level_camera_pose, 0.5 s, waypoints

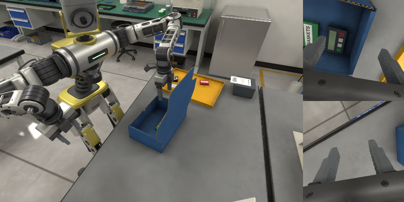R -275 514 436, 16 96 24, 54 -28 79, 50. L 73 572 759, 10 99 -6, 50 0 87, 89. Base. Camera 702, 0 64 77, 100 -1 0
R431629359516596524554472579050 L518643440510599494550500587089 B500500500

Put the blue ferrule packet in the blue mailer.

R431628359515596523554472580050 L543645480510599495543500590090
